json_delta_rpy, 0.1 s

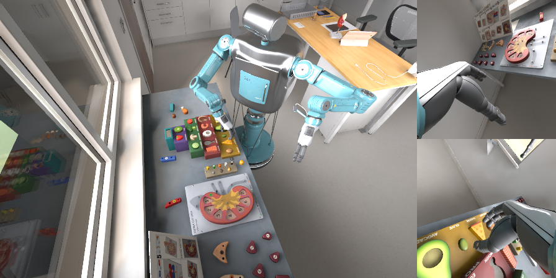R 458 18 85, 0 0 -100, 24 97 0, 50, tips 15 14 124, 24 79 125, 6 79 126. L 459 406 243, 0 0 -100, -96 -26 0, 96, tips 15 12 123, 21 -106 124, 4 -106 125. Base. Camera 1118 420 1032, -47 -39 -79, -60 80 -4

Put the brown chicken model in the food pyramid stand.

{"right": {"position": {"x": -2.7, "y": -21.9, "z": 1.7}, "rotation": {"roll": -0.2, "pitch": -0.4, "yaw": 4.5}}}
